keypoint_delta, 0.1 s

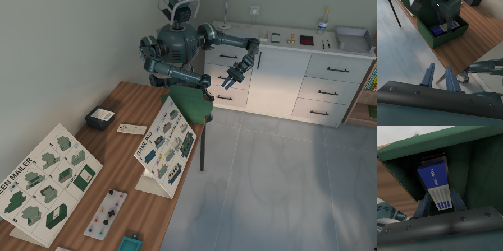R 3 992 1239, -37 92 10, -23 1 -97, 46. L 215 936 1361, -66 65 -38, -50 -1 87, 27. Base. Camera 1048, -1 68 73, 100 1 0

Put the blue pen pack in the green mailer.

R500511500499500496501500504 L500500500 B500500500
